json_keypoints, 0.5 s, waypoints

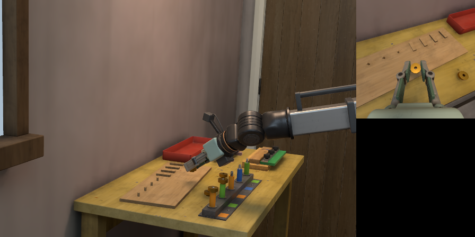R 904 45 838, 76 -26 -59, -32 -95 0, 24. Camera 415 1450 1220, 35 -92 -17, -93 -37 4
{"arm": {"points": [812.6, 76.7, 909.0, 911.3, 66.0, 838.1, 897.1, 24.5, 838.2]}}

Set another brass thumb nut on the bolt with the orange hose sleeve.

{"arm": {"points": [692.1, 84.7, 950.1, 790.1, 97.1, 879.9, 788.6, 63.0, 880.0]}}
